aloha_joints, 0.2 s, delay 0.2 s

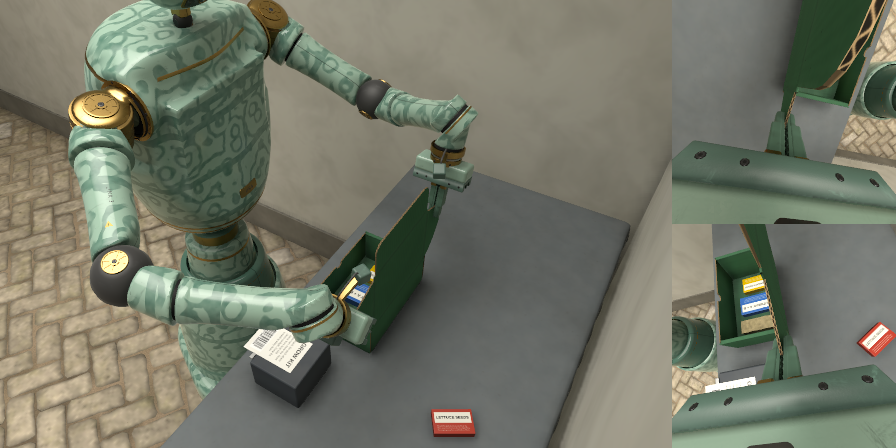R joints 75 44 -76 72 134 -80 -47, 562 -206 949, 2 62 -79, 100 -4 0, 2. L joints 64 12 -39 70 103 -134 -6, 574 114 975, -1 -21 -98, -100 4 0, 2. Torso joints 353. Base. Camera 855 -723 1744, -39 62 -68, 86 51 -3
[1.125, 0.212, -0.676, 1.217, 1.789, -2.341, -0.106, 0.02, 1.307, 0.769, -1.333, 1.258, 2.345, -1.393, -0.825, 0.02, 0.353, 0.000, 0.000, 0.000]

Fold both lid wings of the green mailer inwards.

[1.100, 0.249, -0.703, 1.318, 1.780, -2.310, 0.121, 0.00, 1.315, 0.872, -1.400, 1.469, 2.196, -1.158, -0.631, 0.00, 0.353, 0.000, 0.000, 0.000]
